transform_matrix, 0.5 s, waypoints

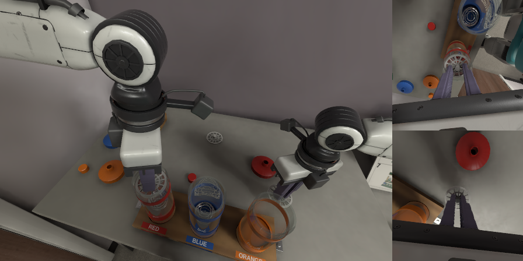R 366 -226 55, 0 0 -100, 26 -97 0, 12. L 318 113 195, -4 13 -99, -97 -26 0, 24. Base. Head 3 45. Camera 151 4 513, 70 4 -71, 5 -100 0
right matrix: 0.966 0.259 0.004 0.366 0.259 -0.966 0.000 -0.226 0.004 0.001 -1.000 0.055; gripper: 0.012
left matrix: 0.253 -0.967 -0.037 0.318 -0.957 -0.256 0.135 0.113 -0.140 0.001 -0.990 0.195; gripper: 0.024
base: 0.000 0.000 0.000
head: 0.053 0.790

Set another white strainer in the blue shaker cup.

right matrix: 0.966 0.259 0.002 0.380 0.259 -0.966 -0.001 -0.160 0.001 0.001 -1.000 0.169; gripper: 0.000
left matrix: 0.350 -0.936 -0.040 0.342 -0.928 -0.352 0.123 0.135 -0.129 -0.006 -0.992 0.247; gripper: 0.085
